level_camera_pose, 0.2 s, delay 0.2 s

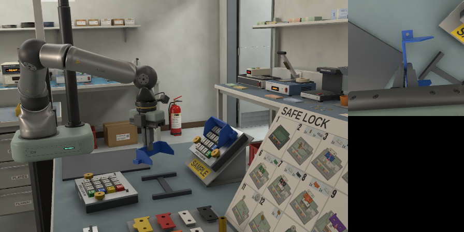R -95 348 1138, 0 100 0, 81 0 -59, 4. Base. Camera 428, -1 21 98, 100 3 0
R476587534500600500581500441004 B500500500

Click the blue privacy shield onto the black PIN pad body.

R471587519500600500516500401000
